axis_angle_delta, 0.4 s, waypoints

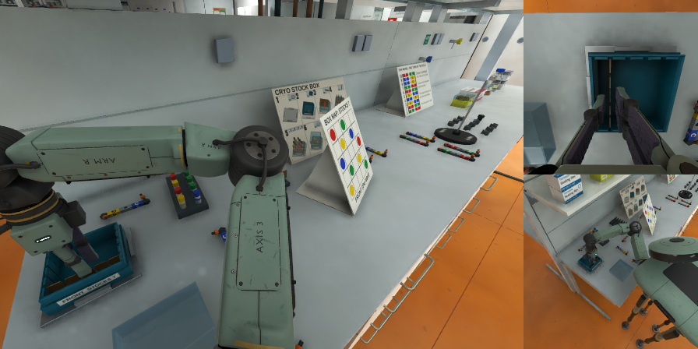R 591 219 67, 0 0 -100, 97 24 0, 16. Base. Camera 238 -31 452, 76 -30 -57, -36 -93 0

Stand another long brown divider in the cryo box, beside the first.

position: 2.7 -7.6 3.3; rotation: 0.71 0.68 -0.19 0.3
base: 0.0 0.0 0.0
